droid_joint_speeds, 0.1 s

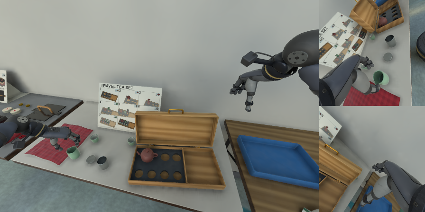R joints 83 55 -47 107 -112 101 -139, 541 -284 389, 0 0 -100, 100 0 0, 96, tips 15 -12 123, 21 106 124, 4 106 125, -13 107 122, -28 104 102. L joints 52 74 -61 67 121 -68 -80, 501 505 94, 1 0 -100, -50 86 -1, 58, tips 15 -10 125, 24 -83 125, 7 -84 125, -10 -41 65, -21 -39 60. Torso joints 708. Base. Camera 138 5 636, 81 4 -59, 5 -100 0

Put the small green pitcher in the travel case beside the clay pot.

[0.00, 0.00, 0.00, 0.00, 0.00, 0.00, 0.00, 0.00, 0.000, 0.000, 0.000, 0.000, 0.000, 0.000, 0.000, 0.000, 0.000, 0.000, 0.000, 0.000, 0.000, 0.000, 0.000, -0.07, -0.04, -0.01, -0.04, 0.02, 0.06, -0.06, 0.39, 0.000, 0.000, 0.000, 0.000, 0.000, 0.000, 0.000, 0.000, 0.000, 0.000, 0.000, 0.000, 0.000, 0.000, 0.000, -0.001, 0.000, 0.000, 0.00]
